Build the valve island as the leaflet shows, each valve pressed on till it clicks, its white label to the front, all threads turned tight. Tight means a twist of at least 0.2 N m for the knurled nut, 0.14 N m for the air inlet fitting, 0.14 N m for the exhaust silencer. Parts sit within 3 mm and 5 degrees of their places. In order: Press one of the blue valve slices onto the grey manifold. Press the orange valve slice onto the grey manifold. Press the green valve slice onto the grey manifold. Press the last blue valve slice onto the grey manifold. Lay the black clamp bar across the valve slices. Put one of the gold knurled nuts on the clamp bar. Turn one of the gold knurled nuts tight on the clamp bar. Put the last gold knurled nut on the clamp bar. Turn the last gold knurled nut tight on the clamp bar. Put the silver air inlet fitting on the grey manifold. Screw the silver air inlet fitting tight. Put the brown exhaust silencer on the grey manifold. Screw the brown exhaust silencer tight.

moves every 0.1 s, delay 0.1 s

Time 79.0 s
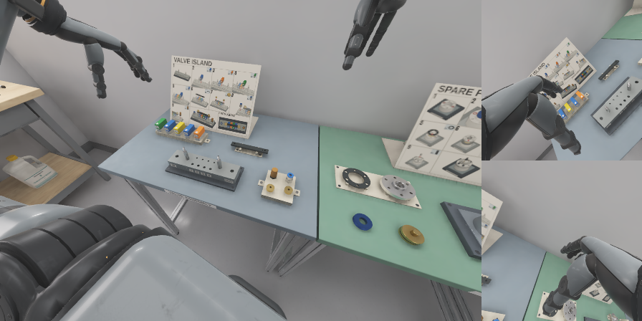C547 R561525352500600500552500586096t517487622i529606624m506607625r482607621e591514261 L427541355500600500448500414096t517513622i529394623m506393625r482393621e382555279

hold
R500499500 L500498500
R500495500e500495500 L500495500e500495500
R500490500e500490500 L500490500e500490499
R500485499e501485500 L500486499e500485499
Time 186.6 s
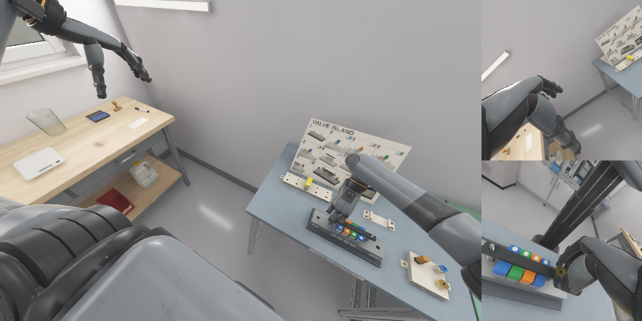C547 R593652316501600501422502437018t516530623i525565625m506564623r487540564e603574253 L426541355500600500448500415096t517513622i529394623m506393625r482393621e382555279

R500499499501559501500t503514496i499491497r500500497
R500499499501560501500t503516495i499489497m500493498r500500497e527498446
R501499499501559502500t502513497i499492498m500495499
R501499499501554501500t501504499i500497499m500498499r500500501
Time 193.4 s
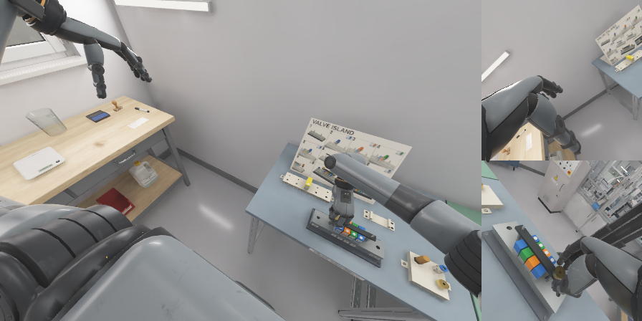C547 R593652316501600501478501402029t517524624i526569625m506569624r487540566e598572259 L426541355500600500448500415096t517513622i529394623m506393625r482393621e382555279

R500500500500504500500t500504500i500496500m500496500
R500500500500524500500t501508498i500496499m500497499r500500499
R501500499500546501500t502520494i499490497m500492497r500500497
R501500499500558501500t502520493m500492496e519505477
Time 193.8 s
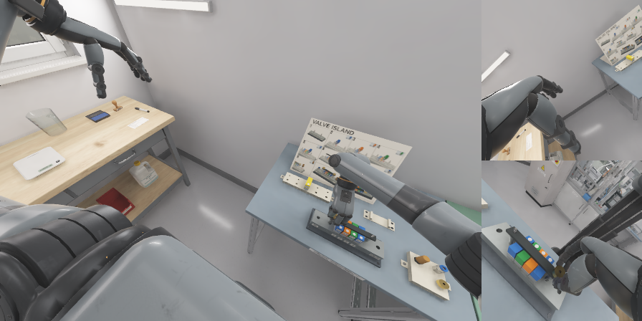C547 R593652316501600501456502410020t517529623i525566625m506565624r487540566e599573259 L427541355500600500448500415096t517513622i529394623m506393625r482393621e382555279

R501500499500560501500t502517495m500495498r500500497
R500499499501559501500t503517494i499490497m500495498r500500497e530501458
R500499498501559501500t504519494m500494498r500500497
R500499499501560501500t504521493i499487496m500491497r500500497e528497446
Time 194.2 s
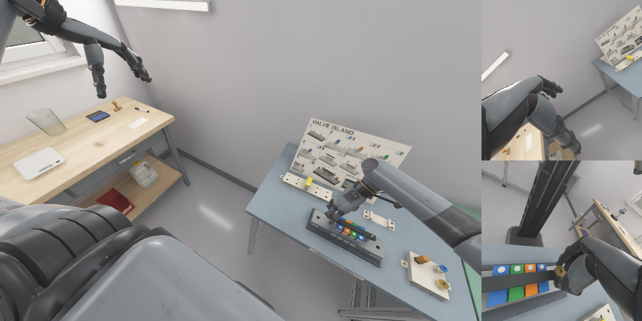C547 R594652316502600501403502476018t515530623i525565624m506563623r487540562e608574246 L426541355500600500448500415096t517513622i529394623m506393625r482393621e382555279

R500499499501559501500t503517495i499490497m500493498
R499499499501553501500t501506498i500497499m500498499r500500501
R500499499501547501500t500499500i500501500m500501500e513486463
R499499499501531501500t500499500i500501500m500502500
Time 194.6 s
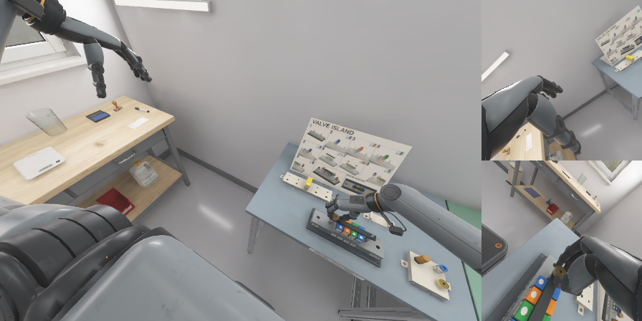C547 R594652316501600500417501555019t515530623i525566624m506564623r487540560e618572225 L426541355500600500448500415096t517513622i529394623m506393625r482393621e382555280

R499499500501497500500t500498500i500502500m500502500
R499500500501468500500t500498500i500502500m500502500
R499501501500453500500t500497500i500503500m500503500
R500501501500445500500t500497500m500503499
